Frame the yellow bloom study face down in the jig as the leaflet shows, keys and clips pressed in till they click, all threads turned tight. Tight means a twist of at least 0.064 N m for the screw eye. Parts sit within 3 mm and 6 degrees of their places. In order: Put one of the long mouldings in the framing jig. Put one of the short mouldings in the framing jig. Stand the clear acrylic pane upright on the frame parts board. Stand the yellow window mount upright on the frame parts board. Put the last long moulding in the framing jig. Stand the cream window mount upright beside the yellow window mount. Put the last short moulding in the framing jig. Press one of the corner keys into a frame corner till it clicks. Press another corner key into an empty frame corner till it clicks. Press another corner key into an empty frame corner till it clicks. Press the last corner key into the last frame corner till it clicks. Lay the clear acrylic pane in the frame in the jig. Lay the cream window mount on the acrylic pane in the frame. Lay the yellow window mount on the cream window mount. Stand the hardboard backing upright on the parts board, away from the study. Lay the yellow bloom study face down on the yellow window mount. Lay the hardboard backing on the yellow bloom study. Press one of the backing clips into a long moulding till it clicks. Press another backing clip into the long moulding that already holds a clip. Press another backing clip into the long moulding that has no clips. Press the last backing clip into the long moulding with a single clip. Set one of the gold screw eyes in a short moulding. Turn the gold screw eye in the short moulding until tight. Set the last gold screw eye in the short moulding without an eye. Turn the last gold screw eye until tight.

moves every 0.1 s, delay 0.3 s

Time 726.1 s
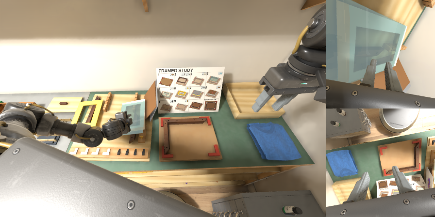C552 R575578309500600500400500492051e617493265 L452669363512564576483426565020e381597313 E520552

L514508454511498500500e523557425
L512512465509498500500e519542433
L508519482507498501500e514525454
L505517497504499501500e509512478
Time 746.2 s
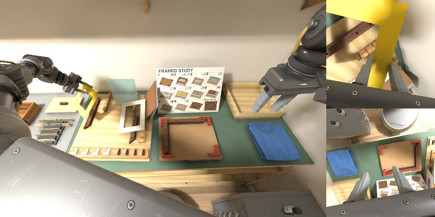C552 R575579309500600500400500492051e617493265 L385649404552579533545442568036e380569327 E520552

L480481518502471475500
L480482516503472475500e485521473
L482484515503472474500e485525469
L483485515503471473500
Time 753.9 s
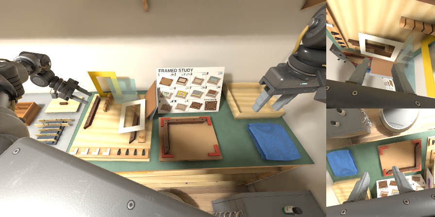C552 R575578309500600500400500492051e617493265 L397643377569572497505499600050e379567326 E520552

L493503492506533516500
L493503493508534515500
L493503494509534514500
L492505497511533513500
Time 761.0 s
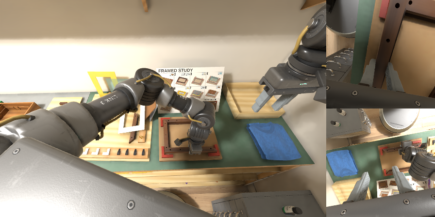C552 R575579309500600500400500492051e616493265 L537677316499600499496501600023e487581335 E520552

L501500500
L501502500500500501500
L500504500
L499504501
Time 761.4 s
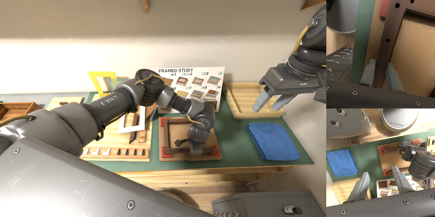C552 R575579309500600500400500492051e617493265 L537677316500600500496500600023e487581335 E520552

L499504502500499500500
L500504502
L500504502
L500505501
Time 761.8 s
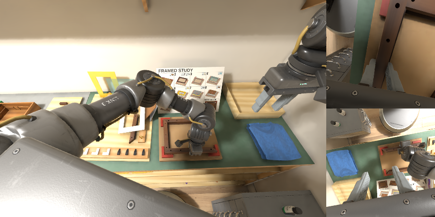C552 R575579309500600500400500492051e617493265 L538679316499600500496500600023e487582334 E520552

L500505501
L500505500
L500504500
L500505499
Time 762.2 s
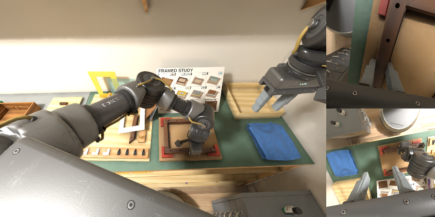C552 R575579309500600500400500492051e617493265 L537681317499600500495500600023e487583333 E520552

L500506500
L499507500
L498505500
hold
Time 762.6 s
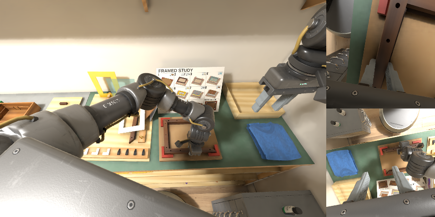C552 R575579309500600500400500492051e617493265 L538682317499600500496500600023e487585333 E520552

hold
hold
hold
L500500500500500500500
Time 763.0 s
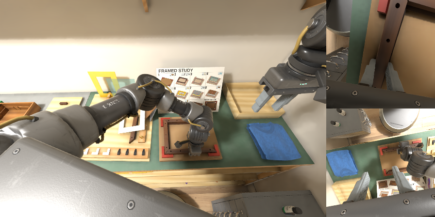C552 R575579310500600500400500492051e617493266 L538683317500600500496500600023e487585333 E520552

hold
hold
hold
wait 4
L500500500500500500511
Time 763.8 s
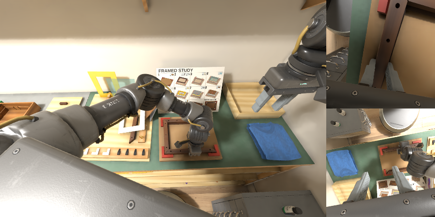C552 R575579309500600500400500492051e617493265 L538683317500600500496500600023e487585333 E520552

hold
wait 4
L499497500
L498493500500500501500
L495483502500499501500
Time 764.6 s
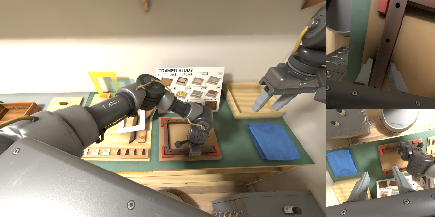C552 R575579309500600500400500492051e617493265 L538683317500600500496500600034e487585333 E520552

L491474504500497500500
L480468511499493500500
L467471517498489500509e467472525
L455479524497484499500e453475527
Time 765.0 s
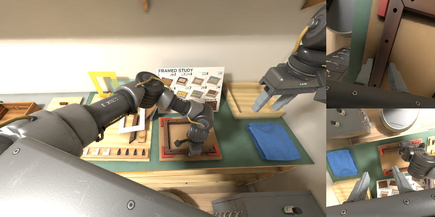C552 R575579309500600500400500492051e617493265 L536679317499600500495500600034e486584334 E520552

L447488528497479498500e439485525
L443495529496475498500e429495520
L442498530496474497500
L443500530496474497500
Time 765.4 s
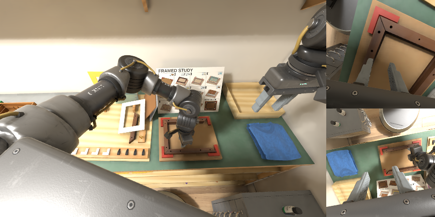C552 R575579309500600500400500492051e617493265 L522668325501600498477502597041e473574343 E520552

L442500531497474497500
L443500531498473497500
L442500532498473496500e431494491
L443500531498473496500
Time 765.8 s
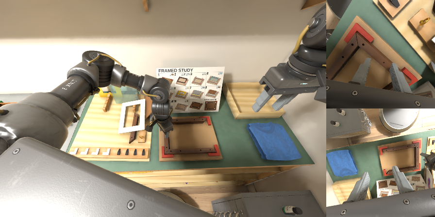C552 R575578309500600500400500492051e617493265 L499667337507600494444509582043e444573349 E520552

L442499532499473496500
L443500532499473496500
L443500532500474496500
L443500532501474495500
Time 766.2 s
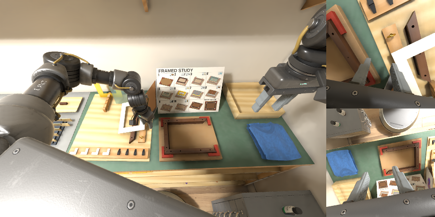C552 R575579309500600500400500492051e617493265 L476667350514599495418514555043e416571346 E520552

L443502532501474495500e459494477
L446510531501477496500
L451519528501481497500
L461531521501486498500
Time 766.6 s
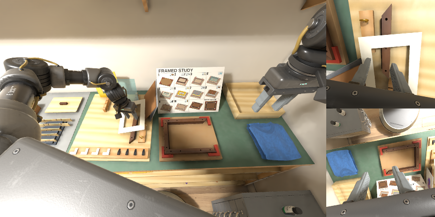C552 R575579309500600500400500492051e617493265 L453668363521598502404520522043e394570337 E520552

L472535516501491499500
L485525509
L495510503
hold
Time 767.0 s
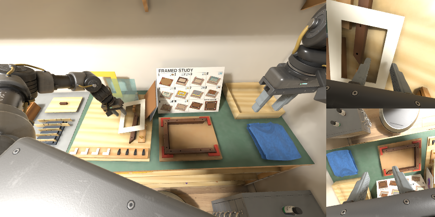C552 R575579309500600500400500492051e617493265 L435676373524597508403524498043e385572330 E520552

hold
hold
hold
L503506502500499500500
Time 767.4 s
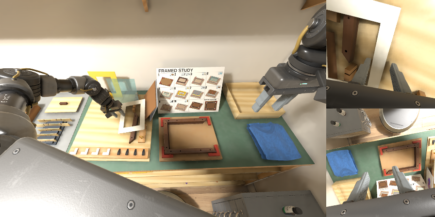C552 R575579309500600500400500492051e617493265 L432681375524597509403524496043e386575330 E520552

L506511503499499501500
L507514502
L505512501
L502507500
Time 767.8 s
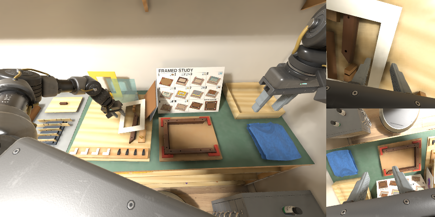C552 R575579309500600500400500492051e617493265 L433682375523597509403524496043e386576330 E520552

hold
hold
L499500500501500500460
L500500500501500500460
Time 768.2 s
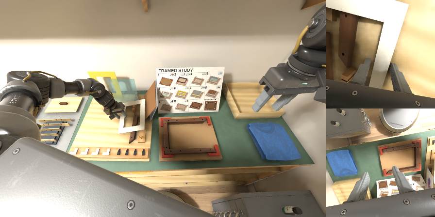C552 R575579309500600500400500492051e617493265 L434686375523597508403523495043e390579331 E520552

L500500500500500500460
L500500500500500500465
hold
hold
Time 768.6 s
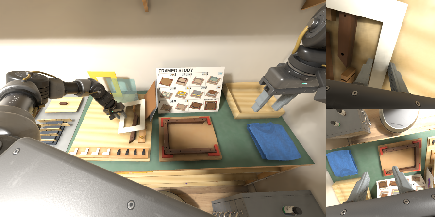C552 R575579309500600500400500492051e617493265 L434686376523597509403523496031e390579331 E520552

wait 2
L499496500
L497492499501501501500
L492487499504502501500
L486484498506504502500
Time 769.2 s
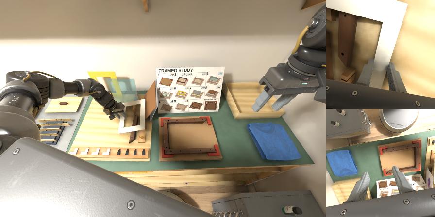C552 R575579309500600500400500492051e617493265 L434686376523597509403523496030e389579331 E520552

L478482497510505503500e475482486
L472480497513507504500e470481480
L466479497515508505500
L462476500518510506500
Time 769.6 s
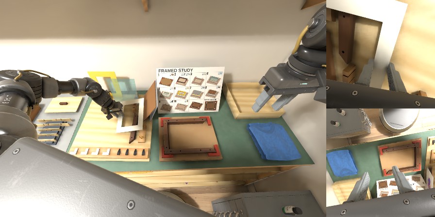C552 R575579309500600500400500492051e617493265 L431682375521597513402521499030e385576329 E520552

L458472505521511507500
L455468511523512508500
L455466519525513510500
L457465525526513512500
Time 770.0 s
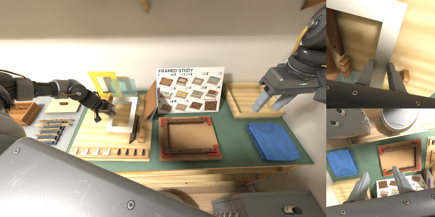C552 R575579309500600500400500492051e617493265 L418674374517594530402513514030e372569319 E520552

L460464531527514513500
L463464534527515514500
L467465535527515516500
L470468534526514518500
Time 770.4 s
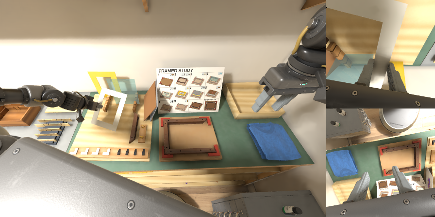C552 R575579309500600500400500492051e617493266 L400660382512581558406491532030e361562305 E520552

L474472531525514521500
L478474529524514523500
L483479525522512524500
L486483523521511525500
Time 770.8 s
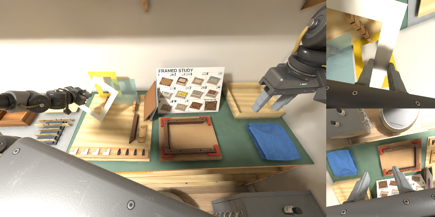C552 R575579309500600500400500492051e617493265 L386646395511558581419458542030e357561300 E520552

L489487521520509525500e512517516
L493491519518507524500e515517519
L500494519516504523500e517520520
L505498518513501522500
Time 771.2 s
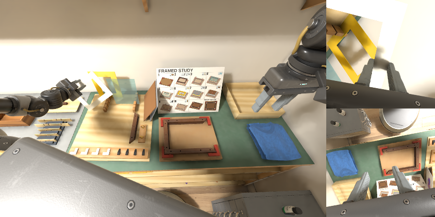C552 R575579309500600500400500492051e617493265 L378637406512534593447423535030e359565302 E520552

L512503518509498521500
L518504518507496519500
L524504515504496514500
L527504509502497509500
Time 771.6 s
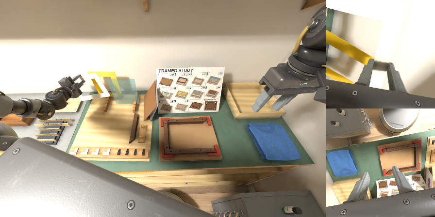C552 R575579309500600500400500492051e617493265 L377635413510517598478404519030e366573310 E520552

L529504504501498505500
L530505501
L526508499
L522511499
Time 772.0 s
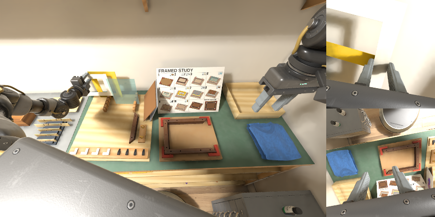C552 R575579309500600500400500492051e617493265 L386636419503511599499401512030e372578316 E520552

L512508499
L505503500
hold
hold
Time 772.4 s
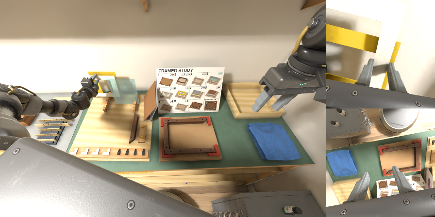C552 R575579309500600500400500492051e617493265 L396640420502511599500401511030e376582319 E520552

L500502501
L501504502
L501505502
L501503502
